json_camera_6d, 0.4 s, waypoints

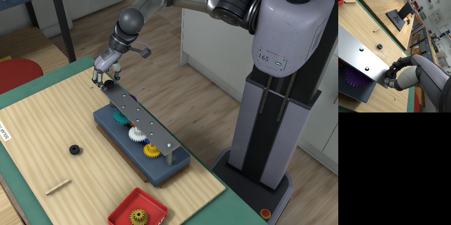R -178 -87 1054, 1 67 74, -86 38 -33, 23, tips 13 22 104, 20 57 105, 5 58 105, -8 35 48. Base. Camera 1730, 1 -68 -74
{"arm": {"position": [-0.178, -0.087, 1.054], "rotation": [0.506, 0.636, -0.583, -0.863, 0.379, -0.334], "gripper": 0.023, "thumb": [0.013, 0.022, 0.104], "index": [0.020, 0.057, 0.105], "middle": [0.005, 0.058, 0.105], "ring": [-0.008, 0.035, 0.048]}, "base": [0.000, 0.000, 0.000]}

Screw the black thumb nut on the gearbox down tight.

{"arm": {"position": [-0.179, -0.089, 1.055], "rotation": [-0.468, 0.650, -0.599, -0.884, -0.346, 0.315], "gripper": 0.008, "thumb": [0.014, 0.031, 0.101], "index": [0.019, 0.051, 0.104], "middle": [0.005, 0.051, 0.103], "ring": [-0.008, 0.036, 0.047]}, "base": [0.000, 0.000, 0.000]}
